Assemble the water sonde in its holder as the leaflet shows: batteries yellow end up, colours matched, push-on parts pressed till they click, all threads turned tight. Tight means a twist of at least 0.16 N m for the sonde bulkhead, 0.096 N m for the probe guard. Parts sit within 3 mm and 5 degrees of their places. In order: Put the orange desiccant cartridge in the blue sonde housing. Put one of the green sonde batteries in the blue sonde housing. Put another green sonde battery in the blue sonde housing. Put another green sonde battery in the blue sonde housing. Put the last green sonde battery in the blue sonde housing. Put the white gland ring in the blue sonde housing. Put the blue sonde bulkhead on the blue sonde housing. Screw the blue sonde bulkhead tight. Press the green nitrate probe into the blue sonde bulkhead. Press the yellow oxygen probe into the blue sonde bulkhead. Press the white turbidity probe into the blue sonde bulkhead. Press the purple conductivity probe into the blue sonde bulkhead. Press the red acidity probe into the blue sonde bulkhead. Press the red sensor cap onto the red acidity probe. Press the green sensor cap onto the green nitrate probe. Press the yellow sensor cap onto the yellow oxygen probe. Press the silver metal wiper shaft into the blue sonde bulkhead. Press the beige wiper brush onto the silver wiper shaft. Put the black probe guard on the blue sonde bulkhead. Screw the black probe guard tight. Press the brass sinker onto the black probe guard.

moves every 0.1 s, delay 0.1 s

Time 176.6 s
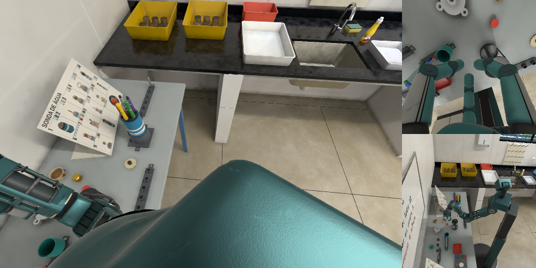C557 R373635275500600500590500543020t500481652i516509652m484509652e432623261 E444557

B501500413
B500500412
B501500413
R501500500 B501501413
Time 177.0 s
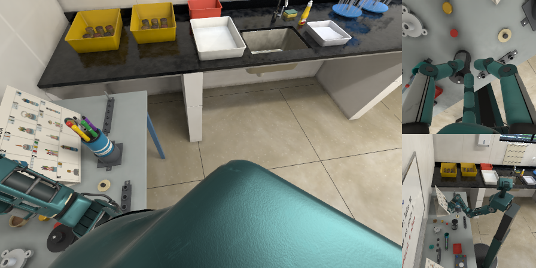C557 R373635275500600500590500543020t500481652i516509652m484509652e432623261 E444557

B501501414
B500501417
B501501419
R500500499 B501501422
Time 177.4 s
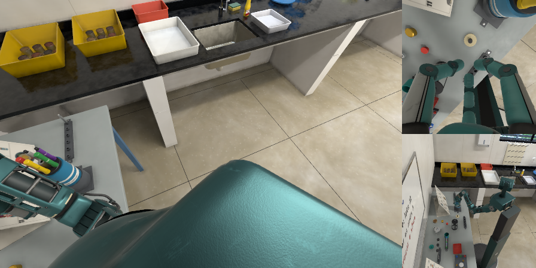C557 R373635275500600500590500543020t500481652i516509652m484509652e432623261 E444557

B501501425
B501501429
B501501433
B501501437
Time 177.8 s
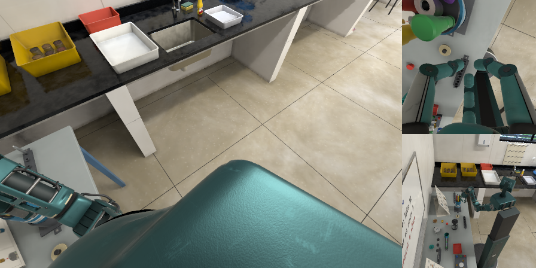C557 R373635274500600500590500543020t500481652i516509652m484509652e433623261 E444557

B500501442
B500501448
R500499499 B501501454
B501501459
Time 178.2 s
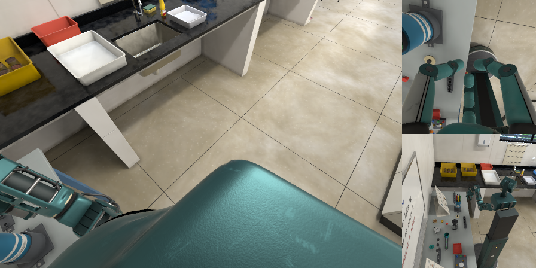C557 R373635274500600500590500543020t500481652i516509652m484509652e433623262 E444557

R499500499 B501501464
B501501470
B501501477
B500501483
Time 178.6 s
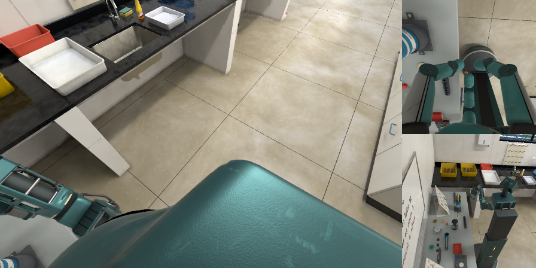C557 R373635274500600500590500543020t500481652i516509652m484509652e433623262 E444557

R500500499 B500501490
B501501497
B506501501
B515501502
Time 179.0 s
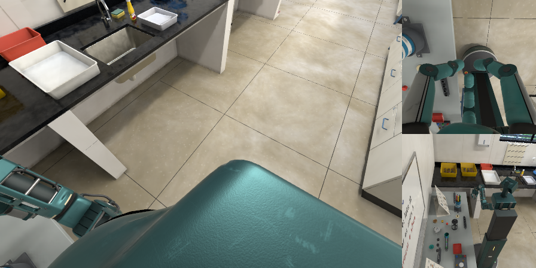C557 R373635274500600500590500543020t500481652i516509652m484509652e433623263 E444557

B526501500
B536501496
B544500495
B551500495
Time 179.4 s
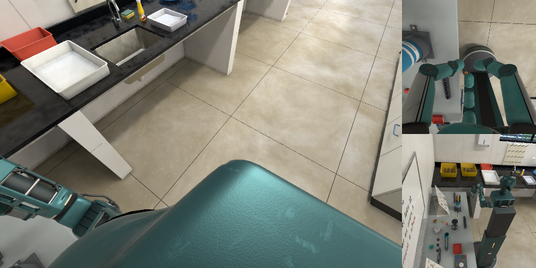C557 R373635274499600500590500543020t500481652i516509652m484509652e435623262 E444557

B558499497
B563499499
B567499502
B569499504
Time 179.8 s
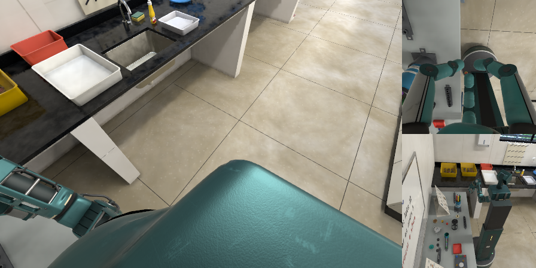C557 R373635274500600500590500543020t500481652i516509652m484509652e436623262 E444557

B570499504
B569499506
B566499507
B562499507
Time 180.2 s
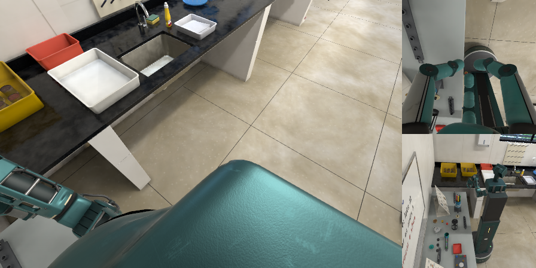C557 R373635274500600500590500543020t500481652i516509652m484509652e437623261 E444557

B557499507
B551499507
B543499507
B534499506
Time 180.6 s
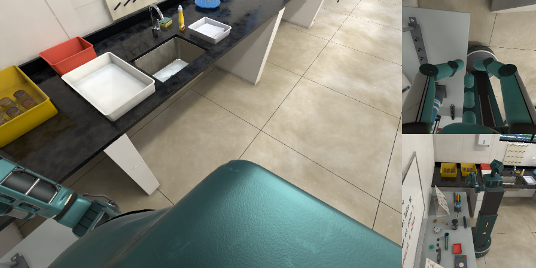C557 R373635274500600500590500543020t500481652i516509652m484509652e436623261 E444557

R502499498500500500500 B524499505
B514499504
hold
hold
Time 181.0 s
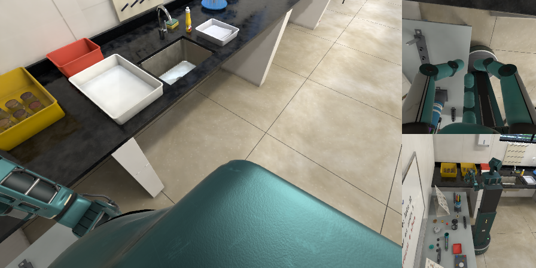C557 R373635274500600500590500543020t500481652i516509652m484509652e434623263 E444557

R502498499
hold
hold
hold
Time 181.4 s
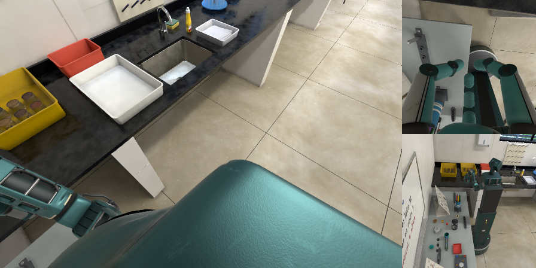C557 R373635274500600500590500543020t500481652i516509652m484509652e433623263 E444557

hold
hold
B500500500
E509500
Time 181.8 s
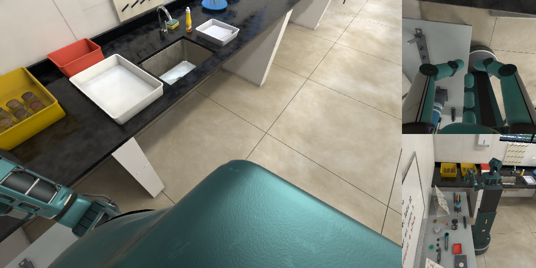C557 R373635274500600500590500543020t500481652i516509652m484509652e433623263 E444557

E530500
E559500
E590500
E618500
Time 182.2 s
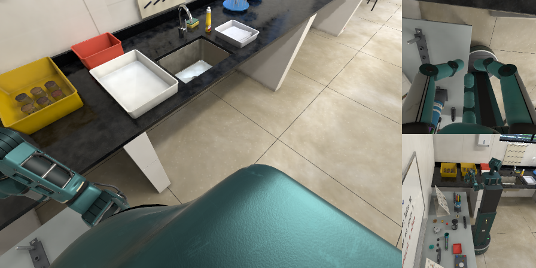C557 R380635292500600500596500529020t500481652i516509652m484509652e438623272 E453557

E641500
E657500
E666500
E667500
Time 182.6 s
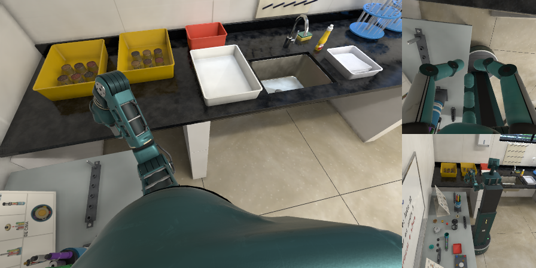C557 R434635348500600500596500471020t500481652i516509652m484509652e471623299 E487557

E661500
E647500
E625500
E598500
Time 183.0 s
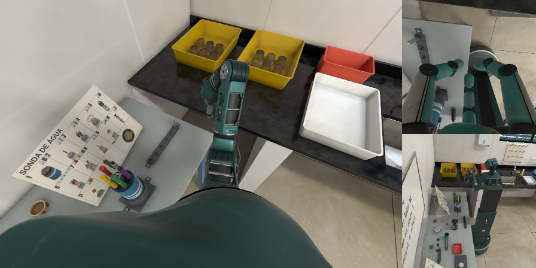C557 R520635363500600500556500417020t500481652i516509652m484509652e518623302 E526557

E566500
hold
hold
hold
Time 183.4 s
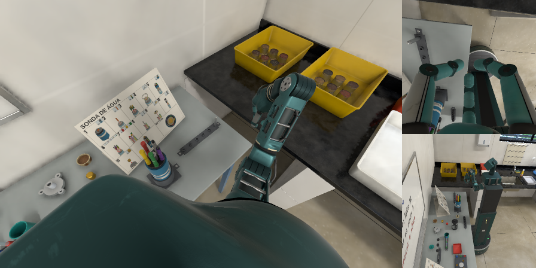C557 R556635352500600500531500405020t500481652i516509652m484509652e537623294 E542557

hold
hold
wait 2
R491506508t500501500i499500500
R482513517t500505498i494497497m505497497
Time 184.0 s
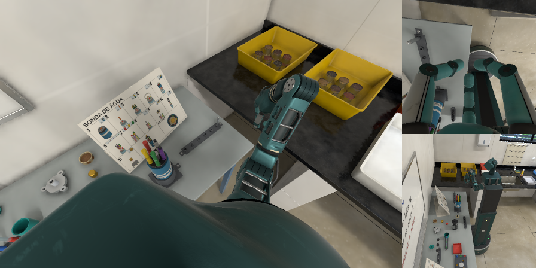C557 R557635351500600500530500404020t500481652i516509652m484509652e538623293 E543557

R473520525t500502500i499499500m501499500
R468524530t500503498i496498498m504498498
R465525532t500507497i491495496m509495496
R465525533t500499500i501500500m499500500
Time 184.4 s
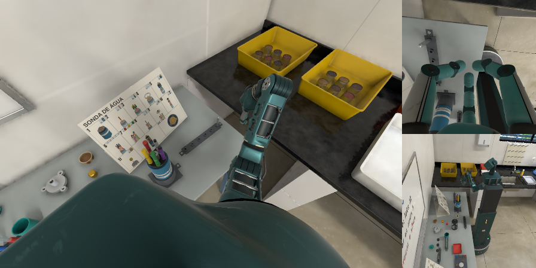C557 R545644362500600499530499404013t500485651i513507651m487507651e531624295 E543557

R465525533t500502500i497498499m503498499
R465525533t500495503i506503504m494503504
R465525533
R466524532
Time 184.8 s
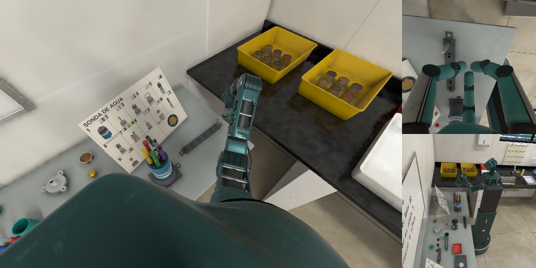C557 R530655376500600499530499404011t500485652i512507651m488507651e522622300 E543557

R471521527
R478516521
R488508512
hold
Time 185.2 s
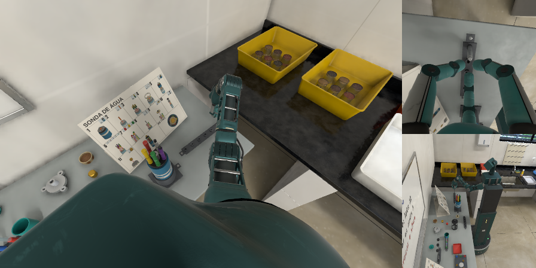C557 R519663387500600499530499405016t500483653i514508653m486508653e516618305 E543557

hold
hold
R504506498
R507512497
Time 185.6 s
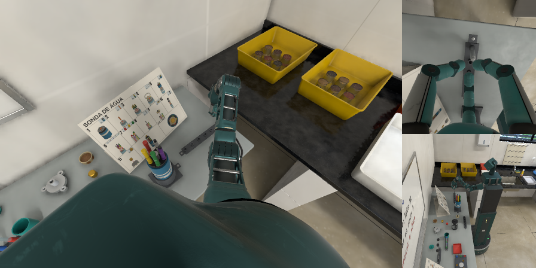C557 R519663387500600500530500404016t500483653i514508653m486508653e515617306 E543557

R506514497
R504513499501500500500
R502513499
R501511499
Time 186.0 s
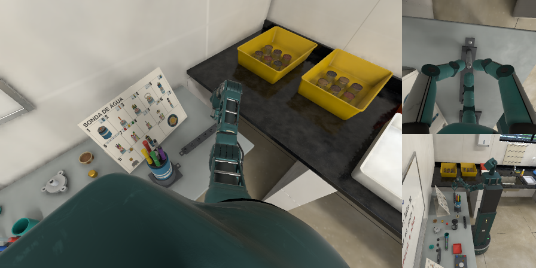C557 R521669386500600501530501404016t500483653i514508653m486508653e516619304 E543557

R500506500
hold
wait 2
R499500500500499500500t500505500i495497500m505497500
R499500500500497500500
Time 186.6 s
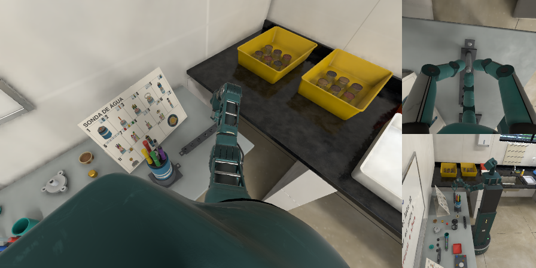C557 R521671386500600501530501405016t500483653i514508653m486508653e516619304 E543557

R500500500500497500500t500506500i495497500
R501500500500497500500t500506500i494497500m505497500
R501500500500497500500t500503500i497498500m501499500
R500499500t500503498i495497497m505497497
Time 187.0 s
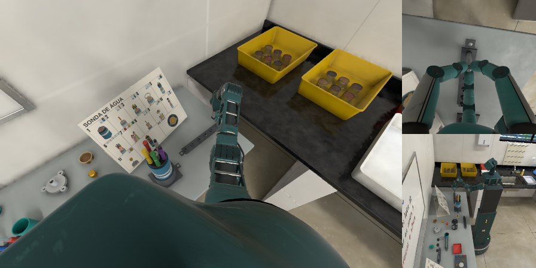C557 R521671386500600501533501406006t500489653i510506654m490506653e517619304 E543557

R500492499500499500500t500506495i491495493m509495493
R500482500t500509494i488493491m512493492
R503473501
R507468503500501500500t500508496i489494493m510494494
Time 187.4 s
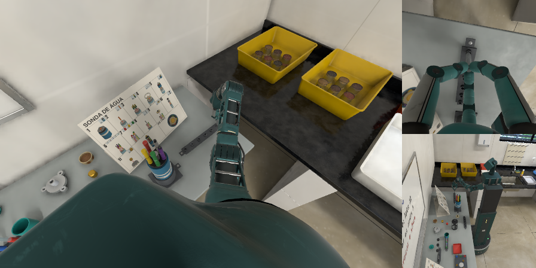C557 R521668386500600501536501407003t500490652i508505652m491505652e517619304 E543557

R514463506500503500500i490494494
R521459510499504500500
R526457512499504500500
R527458512500504500500
